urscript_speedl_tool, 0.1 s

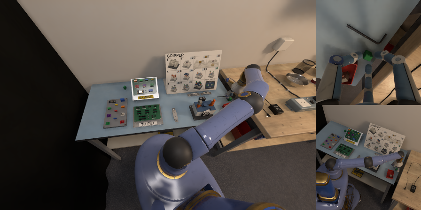R 556 660 547, 8 100 5, 99 -8 13, 34, tips 0 -25 146, 22 13 146, -21 13 147. Base. Camera 699, 0 81 58, 100 0 0

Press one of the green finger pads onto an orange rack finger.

speedl(in_tool([-0.005, 0.001, 0.055, 0.00, 0.00, 0.00]), a=5)
rq_move(193)
set_thumb([0.000, 0.000, 0.000])
set_index([0.000, 0.000, 0.000])
set_middle([0.000, 0.000, 0.000])
set_base([0.000, 0.000, 0.00])
